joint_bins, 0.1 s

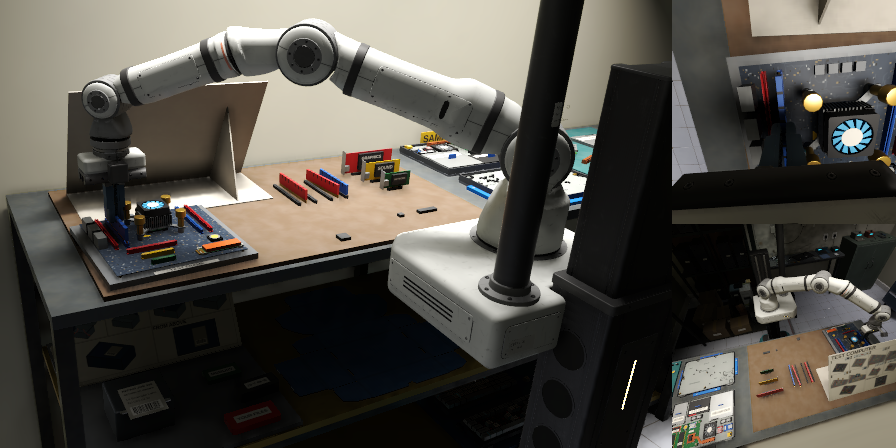R joints -51 66 47 0 67 48, 520 575 923, 1 1 -100, 6 -100 -1, 5. Torso joints 555. Base. Camera -696 832 1430, 78 -48 -39, -50 -86 6

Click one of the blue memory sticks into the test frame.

128 129 128 128 127 128 0 128 128 128 128
